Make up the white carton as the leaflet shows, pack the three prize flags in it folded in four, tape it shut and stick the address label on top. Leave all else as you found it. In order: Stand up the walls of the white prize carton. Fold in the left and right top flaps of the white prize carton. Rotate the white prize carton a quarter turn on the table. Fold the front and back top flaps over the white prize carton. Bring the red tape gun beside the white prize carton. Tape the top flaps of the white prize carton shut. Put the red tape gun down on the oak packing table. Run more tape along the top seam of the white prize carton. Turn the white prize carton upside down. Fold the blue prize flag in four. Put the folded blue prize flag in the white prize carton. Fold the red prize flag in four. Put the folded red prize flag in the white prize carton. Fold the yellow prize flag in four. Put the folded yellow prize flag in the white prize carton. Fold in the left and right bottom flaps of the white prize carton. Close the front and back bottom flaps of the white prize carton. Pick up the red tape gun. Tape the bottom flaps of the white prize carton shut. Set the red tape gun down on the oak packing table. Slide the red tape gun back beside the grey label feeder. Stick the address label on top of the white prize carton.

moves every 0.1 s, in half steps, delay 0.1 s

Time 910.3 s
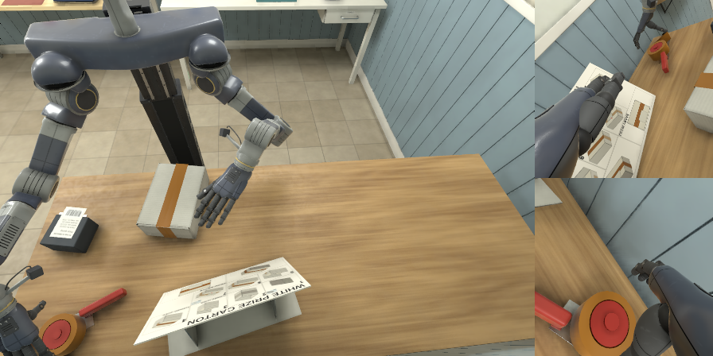C557 R355711255500600500555500416096t515468611i521625611m504625613r488625609l470621589e326675350 L471674337487597482557522579027t555396574i527357597m505350606r482355598l460376584e513682420

hold
hold
hold
B494501496
B484503488
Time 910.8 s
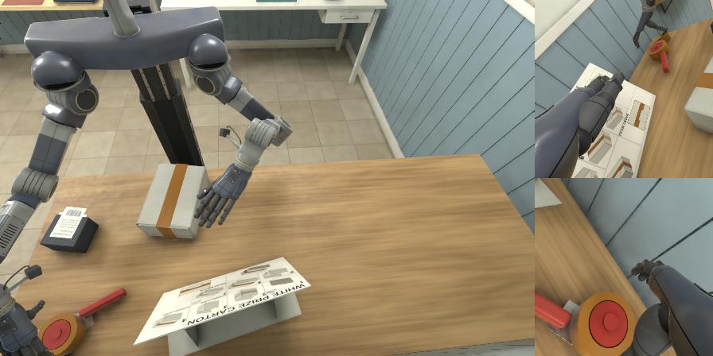C557 R355711255500600500555500416096t515468611i521625611m504625613r488625609l470621589e326675350 L471674337487597482557522579027t555396574i527357597m505350606r482355598l460376584e513682420

B472505480
B462507473
B453508467
B447510462
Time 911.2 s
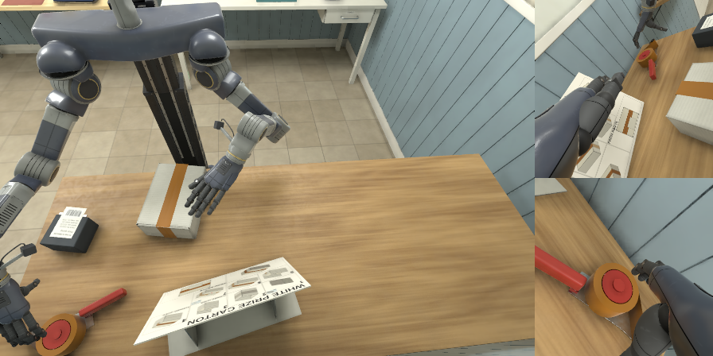C557 R338710277500600500547500412096t515468611i521625611m504625613r488625609l470621589e317675374 L461673349486597483564522574027t555396574i527357597m505350606r482355598l460376584e509682428

B442512458
B439513455
B437512455
B438512456
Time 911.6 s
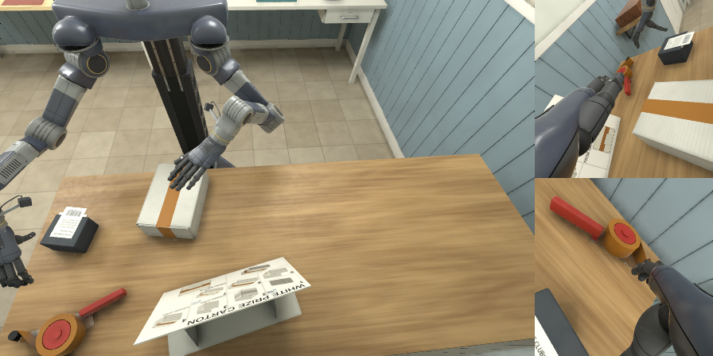C557 R318711309500600500536500407096t515468611i521625611m504625613r488625609l470621589e310675403 L448674366484598485572522566027t555396574i527357597m505350606r482355598l460376584e506682437

B442512458
B447511461
B454509466
B462507473
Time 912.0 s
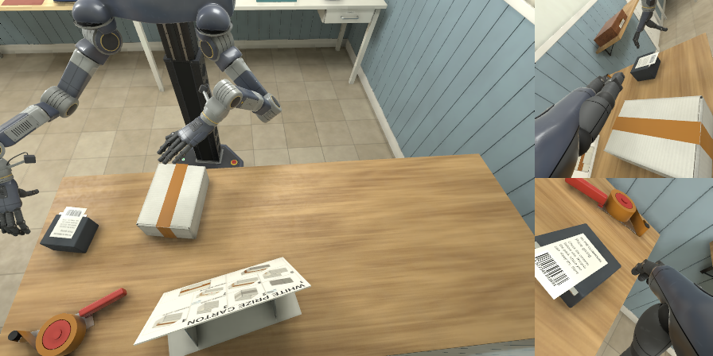C557 R300710346500600500524500403096t515468611i521625611m504625613r488625609l470621589e305675441 L437673387482597487580522556027t555396574i527357597m505350606r482355598l460376584e503682449

B472505480
B483502487
hold
hold
